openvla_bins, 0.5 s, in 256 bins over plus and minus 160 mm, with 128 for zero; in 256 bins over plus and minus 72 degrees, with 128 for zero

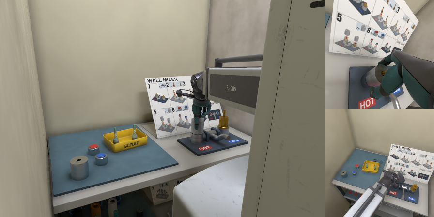R 149 63 984, -1 96 27, 19 -26 95, 68, tips 15 6 122, 24 89 123, 7 89 123, -9 31 78, -18 32 68. Base. Camera 433, 2 -96 -28

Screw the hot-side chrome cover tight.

129 128 127 130 39 103 185 128 128 128 128 128 128 128 127 128 128 128 128 128 128 129 128 128 128
